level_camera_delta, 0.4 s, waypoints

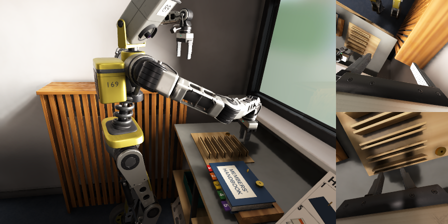R 421 511 870, 0 100 0, -9 0 100, 45. L 93 123 1131, 0 100 0, -42 0 91, 110. Base. Camera 590, 1 39 92, 100 -4 0

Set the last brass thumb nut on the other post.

R500500500500500500500 L500500500 B500500520
